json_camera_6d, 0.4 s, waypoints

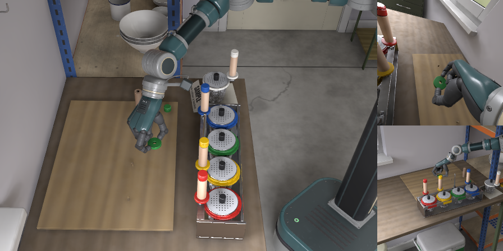R -92 54 1238, 18 77 61, -61 57 -55, 19, tips 17 22 106, 17 70 108, 6 44 67, -10 41 60, -22 40 55. Base. Camera 1047, 1 -68 -73
{"arm": {"position": [-0.092, 0.054, 1.238], "rotation": [0.770, 0.270, -0.578, -0.611, 0.574, -0.546], "gripper": 0.019, "thumb": [0.017, 0.022, 0.106], "index": [0.017, 0.070, 0.108], "middle": [0.006, 0.044, 0.067], "ring": [-0.010, 0.041, 0.060], "little": [-0.022, 0.040, 0.055]}, "base": [0.000, 0.000, 0.000]}

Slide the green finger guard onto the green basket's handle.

{"arm": {"position": [-0.035, 0.008, 1.193], "rotation": [0.907, 0.096, -0.411, -0.362, 0.676, -0.642], "gripper": 0.004, "thumb": [0.017, 0.024, 0.105], "index": [0.018, 0.066, 0.107], "middle": [0.006, 0.044, 0.067], "ring": [-0.010, 0.041, 0.060], "little": [-0.022, 0.040, 0.054]}, "base": [0.000, 0.000, 0.000]}
